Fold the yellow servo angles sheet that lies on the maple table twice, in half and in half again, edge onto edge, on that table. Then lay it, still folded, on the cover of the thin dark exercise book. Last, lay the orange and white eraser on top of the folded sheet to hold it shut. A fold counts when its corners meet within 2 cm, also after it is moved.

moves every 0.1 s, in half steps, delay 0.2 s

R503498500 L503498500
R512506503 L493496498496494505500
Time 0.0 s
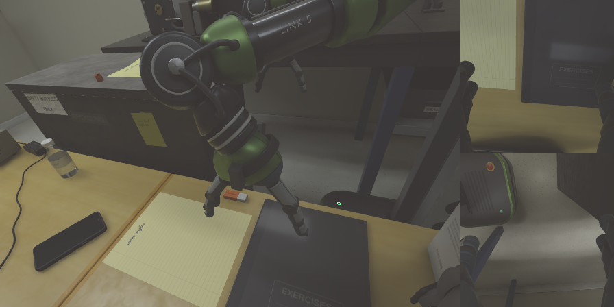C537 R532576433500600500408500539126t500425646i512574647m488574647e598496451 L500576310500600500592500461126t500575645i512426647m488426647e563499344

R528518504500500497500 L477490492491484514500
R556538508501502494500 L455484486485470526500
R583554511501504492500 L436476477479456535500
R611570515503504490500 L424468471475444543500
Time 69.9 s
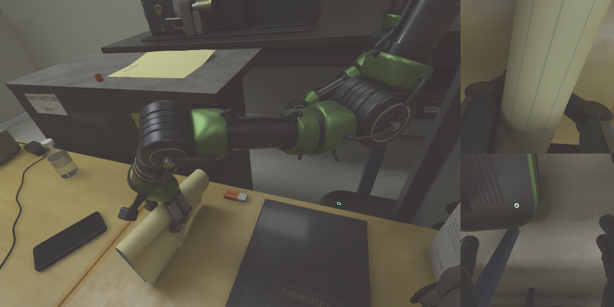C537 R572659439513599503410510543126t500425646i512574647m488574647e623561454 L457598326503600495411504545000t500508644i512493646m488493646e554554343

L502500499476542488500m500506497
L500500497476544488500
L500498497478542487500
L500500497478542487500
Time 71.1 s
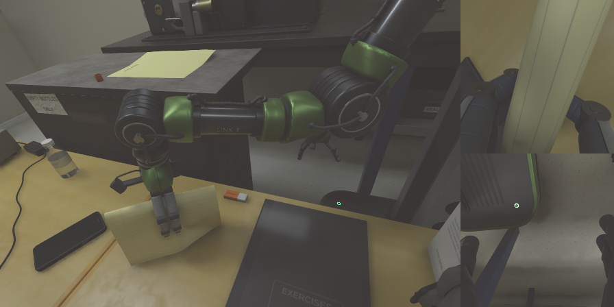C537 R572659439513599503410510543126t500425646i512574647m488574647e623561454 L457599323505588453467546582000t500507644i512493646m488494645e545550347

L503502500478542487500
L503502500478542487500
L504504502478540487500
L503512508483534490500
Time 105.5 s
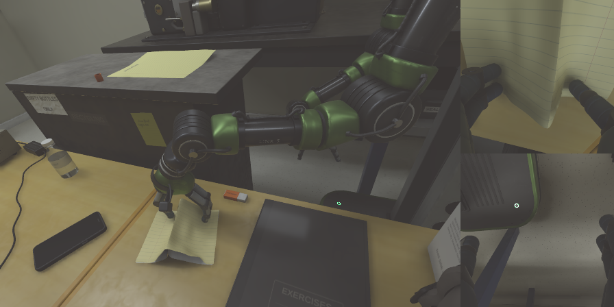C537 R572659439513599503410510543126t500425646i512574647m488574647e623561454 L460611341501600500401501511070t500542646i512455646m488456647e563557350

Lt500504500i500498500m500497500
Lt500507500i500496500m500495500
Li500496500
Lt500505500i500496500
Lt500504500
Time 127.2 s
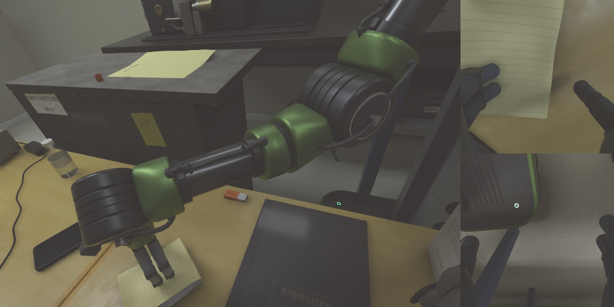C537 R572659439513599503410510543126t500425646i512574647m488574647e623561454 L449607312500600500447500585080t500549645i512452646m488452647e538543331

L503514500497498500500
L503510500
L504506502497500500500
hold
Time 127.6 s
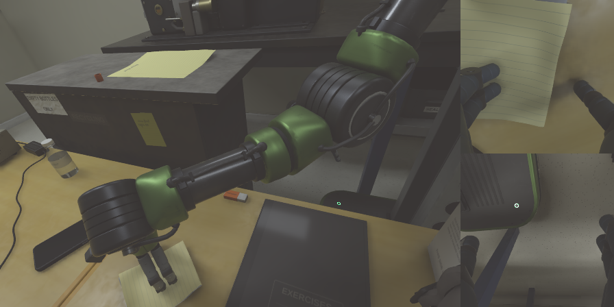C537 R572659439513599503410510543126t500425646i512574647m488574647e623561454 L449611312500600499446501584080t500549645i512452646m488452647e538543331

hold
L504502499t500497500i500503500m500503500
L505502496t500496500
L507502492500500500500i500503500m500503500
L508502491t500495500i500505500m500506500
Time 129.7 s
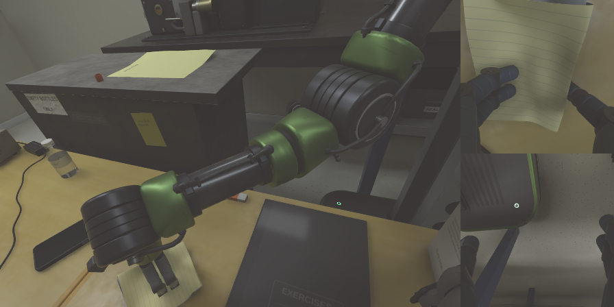C537 R572659439513599503410510543126t500425646i512574647m488574647e623561454 L452611307501600497447503584043t500532646i512473646m488470647e539543330

Lt500494499i500504499m500505499
Lt500490497i500507498m500508498
L506504501500500500500t500487497i500508498m500510498
L506502501501500502500i500507499
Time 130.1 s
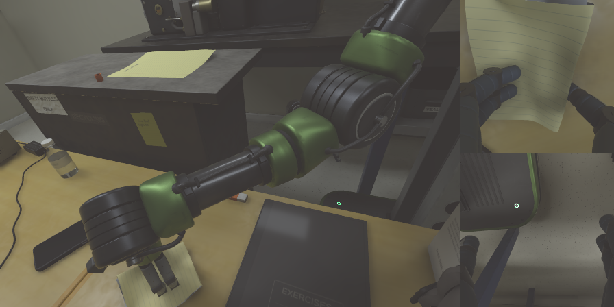C537 R572659439513599503410510543126t500425646i512574647m488574647e623561454 L452611307501600497447503585040t500531646i512476646m488471647e539543330

L506498501t500492499i500505500m500508499
L504498499500500500500t500494499i500505500m500507499
L505498496495500496500t500495499i500505499m500506499
L505498496490500493500t500495499i500505499m500506499
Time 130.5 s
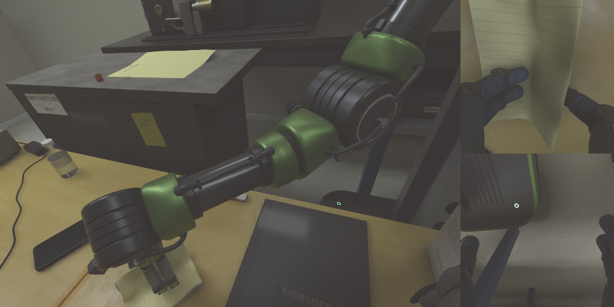C537 R572659439513599503410510543126t500425646i512574647m488574647e623561454 L453611307501600498447502585019t500518643i512484645m488480645e539543330

L505498496482500489500i500505499
L503496498477500485500t500496500m500504500
L503496498470500483500t500497500i500504500m500503500
L503496500467500479500t500497500m500503500
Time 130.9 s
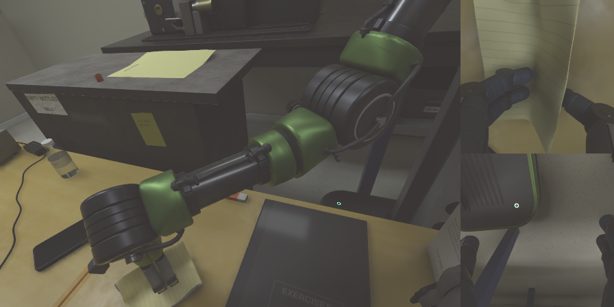C537 R572659439513599503410510543126t500425646i512574647m488574647e623561454 L453612306506599491447510584009t500513642i512488644m488486644e538543331

L503496500465500479500t500497500i500504500m500503500
L503496500463500477500t500497499i500504499m500503499
L503496500470500483500t500497499i500504499m500504499
L501496502482500489500t500498500m500503500
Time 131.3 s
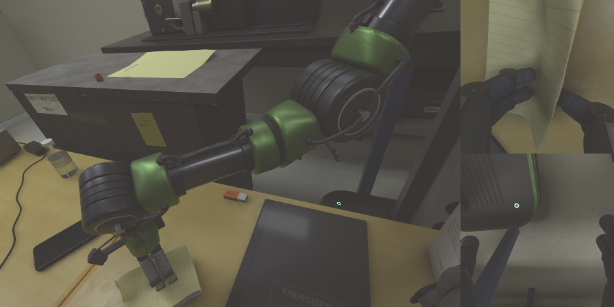C537 R572659439513599503410510543126t500425646i512574647m488574647e623561454 L454611305517595473449532580004t500511642i512491644m488489644e534541335

Lt500499501i500502500m500501501
Lt500500501
Lt500501501i500501501m500500501
Lt500501501i500500501
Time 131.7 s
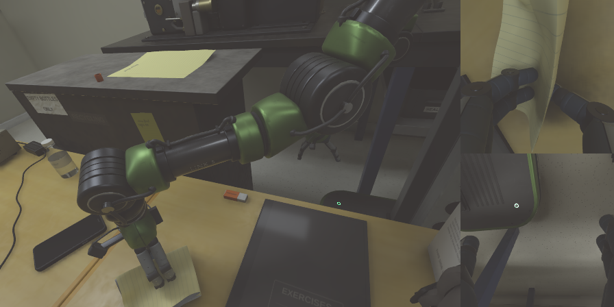C537 R572659439513599503410510543126t500425646i512574647m488574647e623561454 L454611305523590463452543576002t500510643i512492645m488490645e532539336

Lt500502501m500499501
L504496499496500498500t500501501
L506494495491500494500i500501500m500501500
L508492494483500490500m500501500
L505494496481500487500
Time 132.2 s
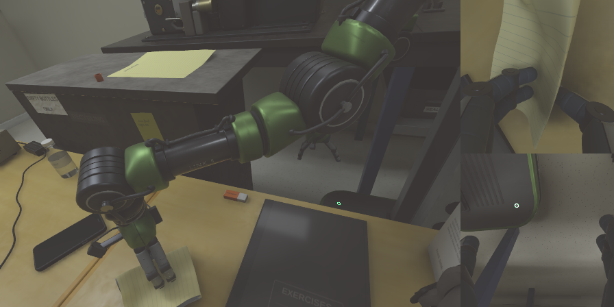C537 R572659439513599503410510543126t500425646i512574647m488574647e623561454 L454611305524589461452545575004t500512644i512491646m488489646e531539336

L503494500481500487500t500499500
L501494502482500489500i500502500
L502492503483500490500
L502494503484500492500t500499500m500501500
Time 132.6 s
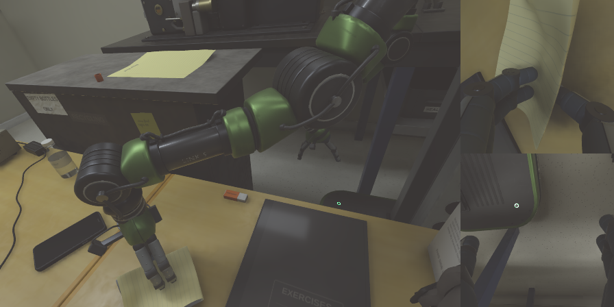C537 R572659439513599503410510543126t500425646i512574647m488574647e623561454 L455610304530582452456557570004t500512645i512492646m488490646e528537338

L501492502488500494500
L501488502492500496500
L501486502t500498499m500502499
L504484502i500502499
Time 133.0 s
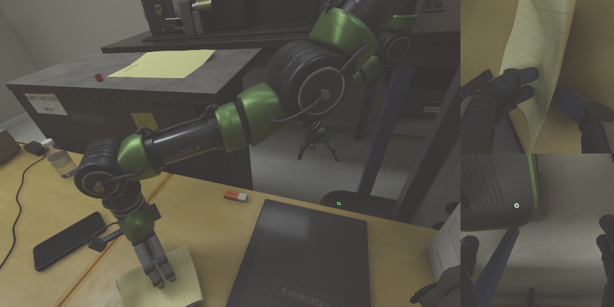C537 R572659439513599503410510543126t500425646i512574647m488574647e623561454 L454609304534577446459563565003t500511645i512493646m488490646e526535340

L503480500
L504474502t500499500m500501500
L503474500
hold
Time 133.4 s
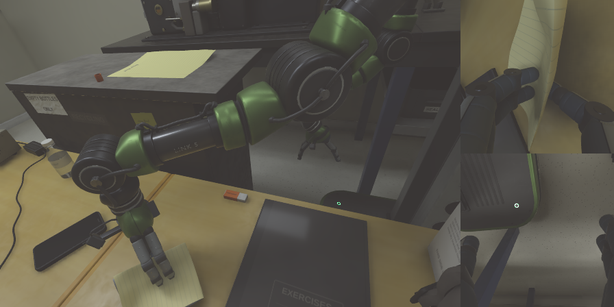C537 R572659439513599503410510543126t500425646i512574647m488574647e623561454 L455606304534577446459564565001t500510644i512493646m488491646e526536340

Li500501500
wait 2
Lt500499500
L501496502
hold
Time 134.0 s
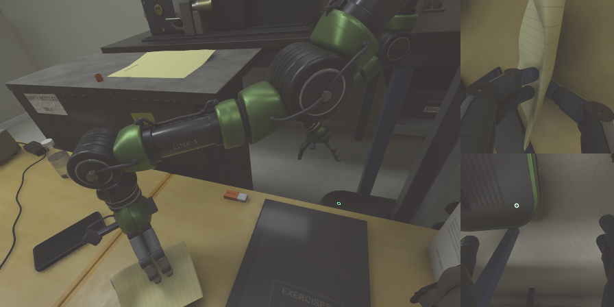C537 R572659439513599503410510543126t500425646i512574647m488574647e623561454 L455604304534577446459564565001t500510645i512493646m488491646e527536340

Lm500502500
hold
Li500502499
Lt500498499
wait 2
R501496502 L501494502
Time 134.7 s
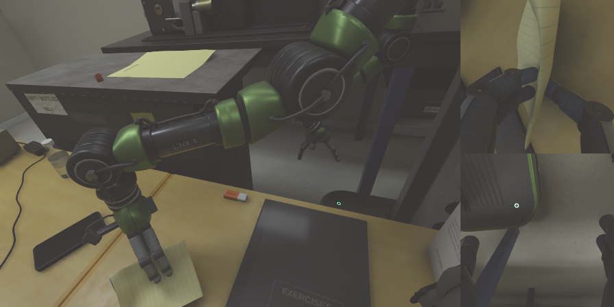C537 R572659439513599503410510543126t500425646i512574647m488574647e623561454 L455604304534577446459564565000t500510644i512494646m488491647e527536340

R501490502e497490500 L501488502e496486501
R503478500e497478500 L501476502e496474501
R503466500e494464499 L503464500t500499500e497462500
R502454499e497454500 L503452500e497452500
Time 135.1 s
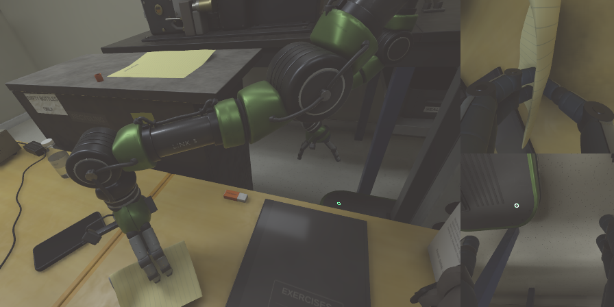C537 R572658439513599503410510543126t500425646i512574647m488574647e623560454 L454603304534577446459564565000t500510644i512494646m488491647e526535340

R503442500e500448500 L503440500e497448500
R501434502e503446500 L503432500e500444500
R501434502e503444500 L503432500e500444500
R500438500e500444500 L503436500e497442500
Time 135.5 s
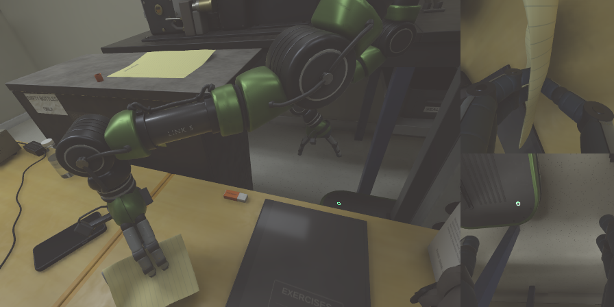C537 R572650439513599503410510543126t500425646i512574647m488574647e624552454 L454595304534577446459564565000t500510645i512494646m488491647e527527340

R503442500e497444500 L503440500e497442500
R503444500e497444500 L503442500e497442500
R501446502e494444499 L503444500e497442500
R501446502e494444499 L504444502e497442500
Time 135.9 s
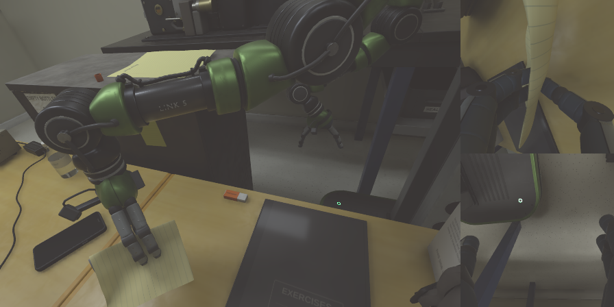C537 R572639439513599503410510543126t500425646i512574647m488574647e624543454 L454585304534577446459564565000t500510645i512494646m488491647e527518340

R501444502e494444499 L504442502e497442500
R503442500e497444500 L504442502e497440500
R503442500e497444500 L503442500e496440501
R503444500e497444500 L503442500e496440501
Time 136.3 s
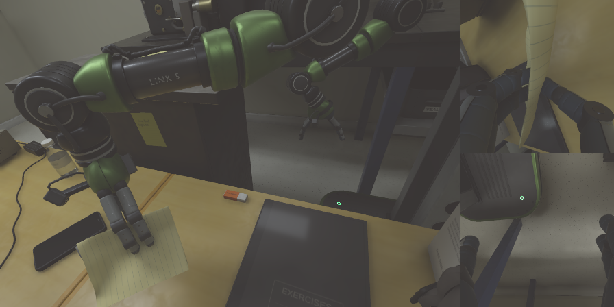C537 R572630439513599503410510543126t500425646i512574647m488574647e624533454 L454576304534577446459564565000t500510645i512494646m488491647e527509340

R502444499e497444500 L501440502e496440501
R500444500e497444500 L501440502e497442500
R501444502e497446500 L501442502e497442500
R501444502e497446500 L503442500e497444500
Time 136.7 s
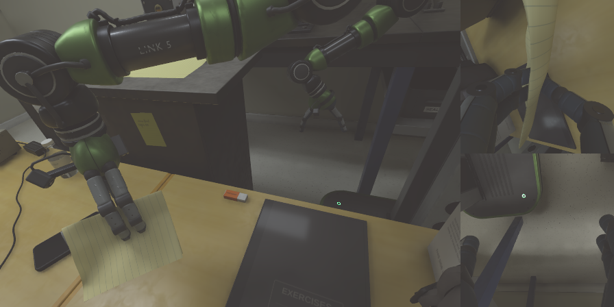C537 R572621439513599503410510543126t500425646i512574647m488574647e624524454 L454566304534577446459564565000t500510645i512494646m488491647e527499340

R503446500e497446500 L503444500e497444500
R503448500e494446499 L504446502e497444500
R503456500e490444500 L504454502e494442499
R501466502e489454498 L504466502e494450499
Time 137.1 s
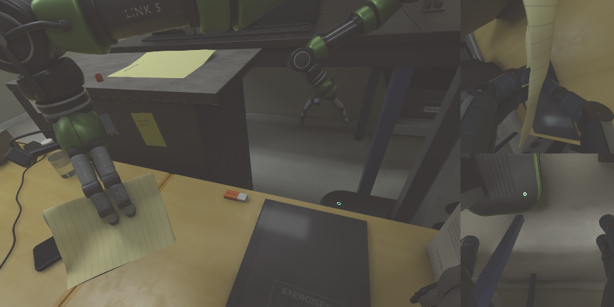C537 R572612439513599503410510543126t500425646i512574647m488574647e624515454 L454557304534577446459564565000t500510645i512494646m488491647e527490340

Re490470500 L503478500e494466499
hold
R503496500 L503494500
hold
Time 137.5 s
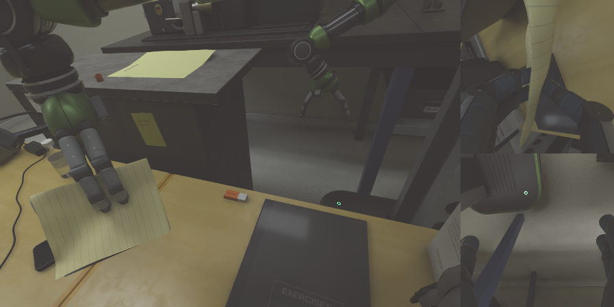C537 R572607439513599503410510543126t500425646i512574647m488574647e623509454 L454552304534577446459564565000t500510645i512494646m488491647e526484340

hold
hold
L528512507500492500500
L554528512500484500500
L585548517499474498500
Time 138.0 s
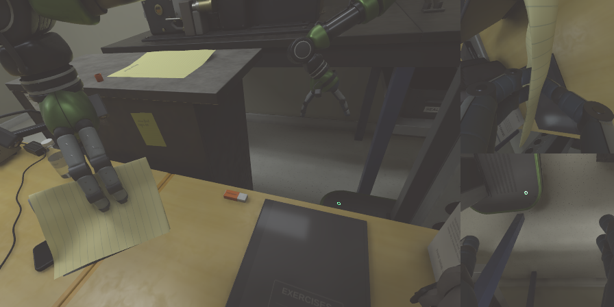C537 R572607439513599503410510543126t500425646i512574647m488574647e623509454 L455553304534577446458564565000t500510645i512494646m488491647e527485340

L603558521499470498500
L614566523499466498500
L618568525499466498500
L618570525499464498500
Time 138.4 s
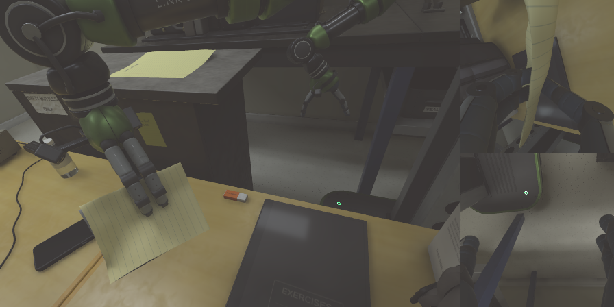C537 R572607439513599503410510543126t500425646i512574647m488574647e623509454 L470562307543576452449564557000t500510645i512494646m488491647e539494342

L618570525498464497500
L619570524498464497500
L619570524499464498500
L619570524499466498500
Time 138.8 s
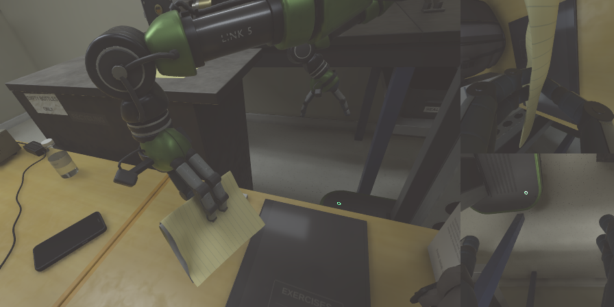C537 R572607439513599503410510543126t500425646i512574647m488574647e623509454 L489574311553575461440566545000t500510645i512494646m488491647e553502345

L618570525497466500500
L617570523497466500500
L611570522499466498500
L592570517499474498500
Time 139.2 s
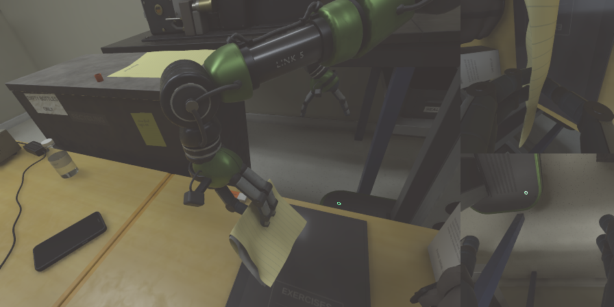C537 R572607439513599503410510543126t500425646i512574647m488574647e623509454 L509586316560575472432566532000t500510645i512494646m488491647e567506347

L566570511500482500500
L536568505
L515564504
L498556504
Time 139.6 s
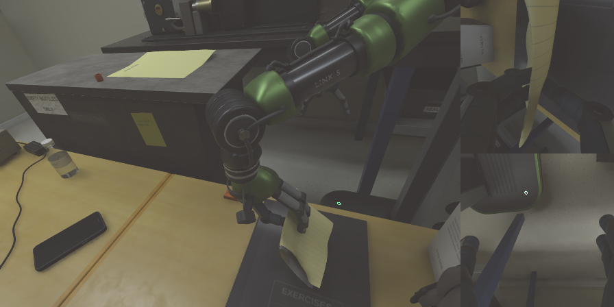C537 R572607439513599503410510543126t500425646i512574647m488574647e623509454 L521598318564574480429567523000t500510645i512494646m488491647e573508348

L491546504500500503500
L492530503505500516500
L498514501510500530500
L506504501512500541500
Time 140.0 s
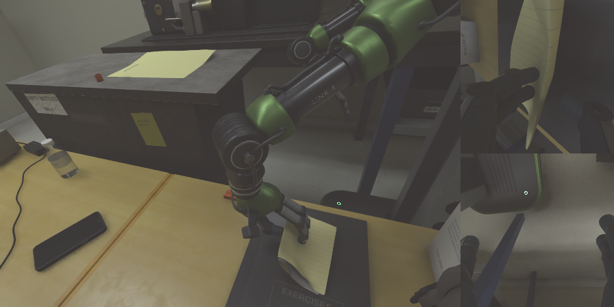C537 R572607439513599503410510543126t500425646i512574647m488574647e623509454 L520606318562576480428565523001t500510645i512494646m488491647e569507347

L506500501513500545500
L504500502514500547500t500499500i500501500m500501499
L501502502514500547500t500502500i500496500m500497499
L498502501514500547500t500505501i500492501m500495500
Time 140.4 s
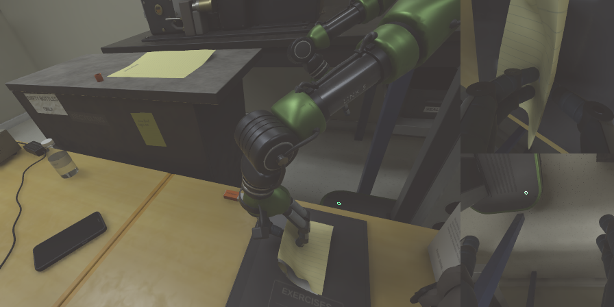C537 R572607439513599503410510543126t500425646i512574647m488574647e623509454 L520607319543590487415545527001t500511645i512493646m488491647e582509350

L498502501514500547500t500504500
L500502500513500545500t500506500i500492500m500494500
L502500499512500543500t500504500m500496500
L503500500510500537500t500504500i500495500m500495500
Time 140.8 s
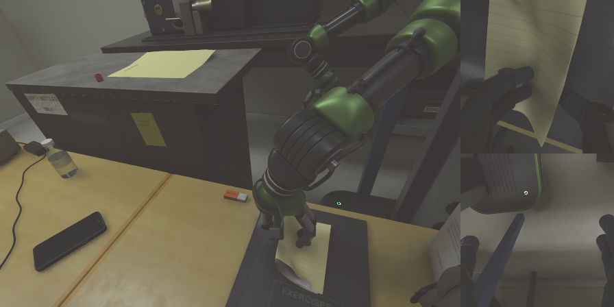C537 R572607439513599503410510543126t500425646i512574647m488574647e623509454 L519608319518598495406518530012t500515645i512486647m488486646e592509354

L500500500507500530500t500504500i500496500m500496500
L498500501505500521500t500504500i500496500m500495500
L496500501504500512500t500504500i500496500m500496500
L494500502t500505500i500495500m500495500
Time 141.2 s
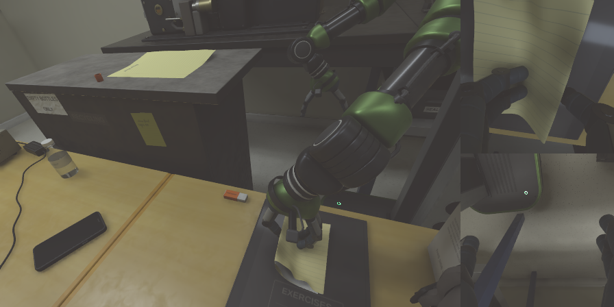C537 R572607439513599503410510543126t500425646i512574647m488574647e623509454 L518609319499600500405499530022t500520645i512481646m488481646e596509358

L492500503500500500500i500495500m500496500
L492500503t500505500i500492500m500494500
L494498502i500493500
L495498504t500505500i500490500m500494500
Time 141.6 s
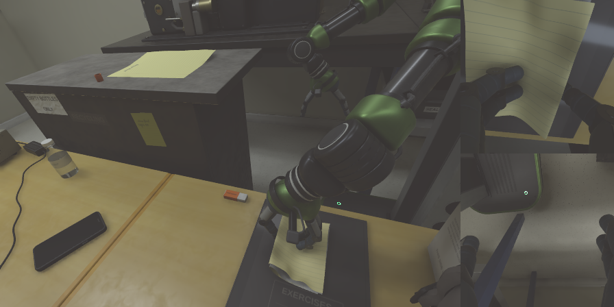C537 R572607439513599503410510543126t500425646i512574647m488574647e623509454 L517609320498600500405498530033t500525646i512476646m488476646e595509357

L495498504t500504500i500495500
L494500505t500506500i500496500m500493500
L492500503m500494500
L492498503t500506500i500497500m500493500
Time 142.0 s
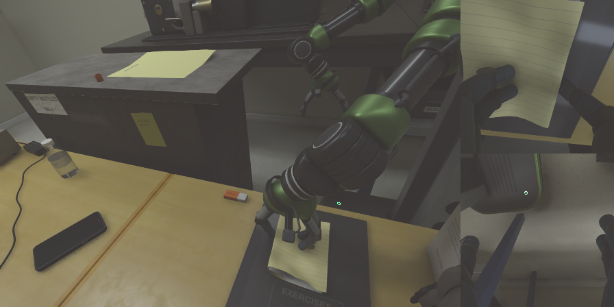C537 R572607439513599503410510543126t500425646i512574647m488574647e623509454 L516609320498600500405498530045t500531646i512468646m488470646e595509357

L494498502i500497500m500494500
L494498502t500506500i500495500m500492500
L494500502t500504500m500493500
L494500502t500506500i500494500m500491500
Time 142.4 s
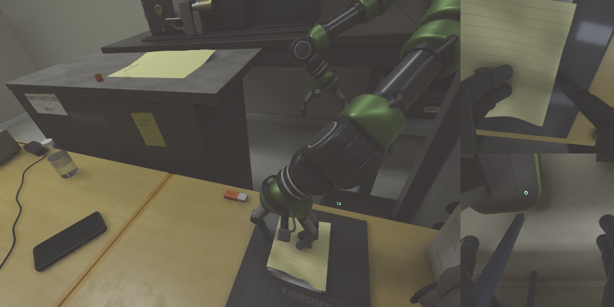C537 R572607439513599503410510543126t500425646i512574647m488574647e623509454 L514609320498600500405498530055t500537646i512465646m488463646e594509356

L494500505t500504500m500493500
L494498505t500506500i500494500m500491500
L494498505i500495500m500493500
L494498502t500506500i500493500m500491500
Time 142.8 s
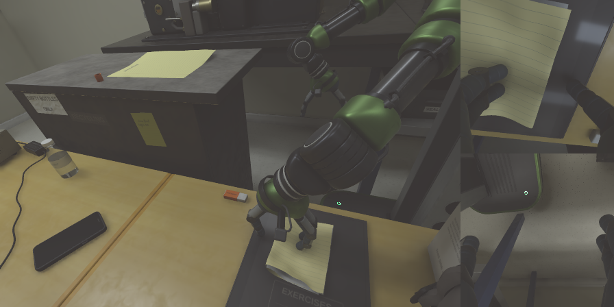C537 R572607439513599503410510543126t500425646i512574647m488574647e623509454 L513609321498600500405498530068t500542646i512459646m488455646e593509356

L494498502
L494500502t500506500i500494500m500492500
L494498502m500495500
L497496502m500497500
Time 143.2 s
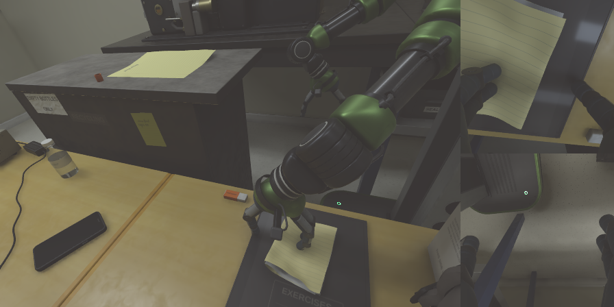C537 R572607439513599503410510543126t500425646i512574647m488574647e623509454 L511609321498600500405498530082t500548646i512452646m488446646e593509355

L498494501m500500499
L501492502m500503500
L503490500m500505500
Lm500505501
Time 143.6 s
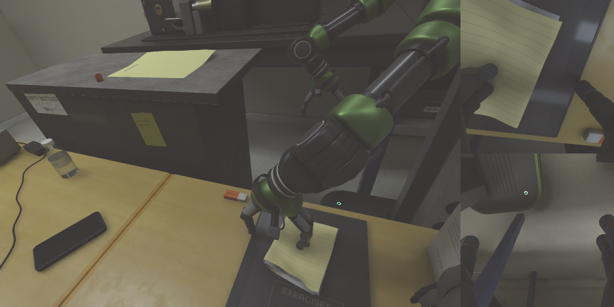C537 R572607439513599503410510543126t500425646i512574647m488574647e623509454 L511608322498600500405498530086t500551646i512450646m488445646e592509355

hold
hold
Lm500501500
hold
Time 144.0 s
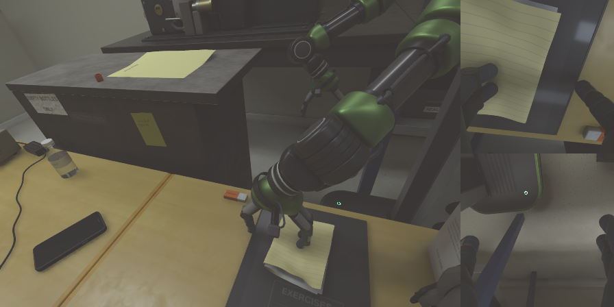C537 R572607439513599503410510543126t500425646i512574647m488574647e623509454 L511607322498600500405498530084t500551646i512450646m488450647e593509355

hold
L504492499501500502500t500499500i500502500m500501500
L506486498502500506500t500495500i500504500m500503500
L510480497503500510500i500505500m500505500
L515480497504500512500t500495500i500505500m500509500
L515480497504500512500t500495500i500505500m500505500
